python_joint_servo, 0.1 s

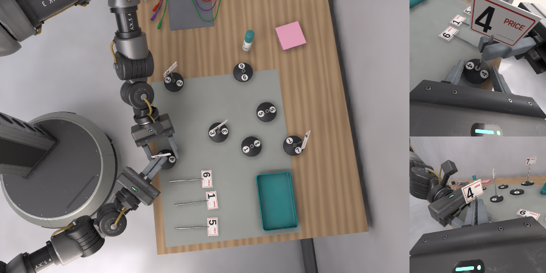R joints 57 -15 -97 53 7 21 -119, 475 355 82, 0 100 0, 100 0 1, 3. L joints 70 80 -117 122 10 -18 -110, 472 361 19, 71 -40 -58, -50 -87 -1, 59. Torso joints 736. Camera 623 359 1037, -10 12 -99, 78 63 0
right.servo_j([0.992, -0.269, -1.685, 0.932, 0.121, 0.370, -2.080])
right.gripper.move(0.003)
left.servo_j([1.218, 1.391, -2.044, 2.138, 0.168, -0.317, -1.927])
left.gripper.move(0.059)
torso.move(0.736)

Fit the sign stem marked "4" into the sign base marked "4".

right.servo_j([0.992, -0.270, -1.685, 0.930, 0.121, 0.371, -2.080])
right.gripper.move(0.022)
left.servo_j([1.219, 1.390, -2.044, 2.135, 0.165, -0.312, -1.920])
left.gripper.move(0.049)
